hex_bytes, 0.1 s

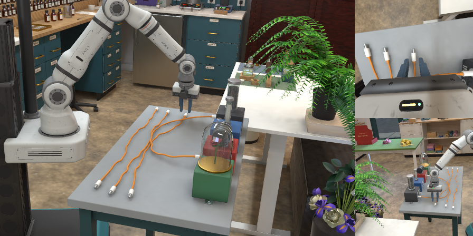R 74 645 1743, 4 97 22, 97 1 -25, 26. Camera 687, 2 37 93, 100 -6 0

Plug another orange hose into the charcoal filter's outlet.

7F67FF866802800813C2D
